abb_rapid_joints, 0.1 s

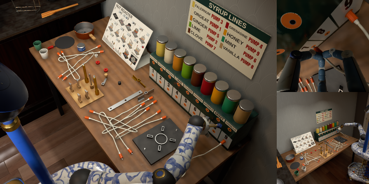R joints 49 71 80 80 102 -50 15, 732 -55 93, 54 16 -83, -79 -25 -56, 2, tips 0 -9 128, 9 2 133, -10 2 133. Torso joints 513. Base. Camera -20 -502 1324, 38 53 -76, 81 -59 0
MoveAbsJ [49.1,71.3,79.8,80.4,101.5,-50.4,14.8], vmax, fine, tool0;
g_MoveTo 2.3;
Set_thumb [0.0,-8.5,128.2];
Set_index [8.9,1.6,133.1];
Set_middle [-9.7,1.9,132.8];
Set_torso [512.5];
Set_base [0.0,0.0,0.0];

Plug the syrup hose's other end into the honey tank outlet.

MoveAbsJ [46.0,65.2,79.3,81.6,99.2,-53.2,30.7], vmax, fine, tool0;
g_MoveTo 0.0;
Set_thumb [0.0,-4.0,126.3];
Set_index [-9.1,-5.4,119.1];
Set_middle [7.3,-4.1,119.8];
Set_base [-0.1,0.0,0.0];
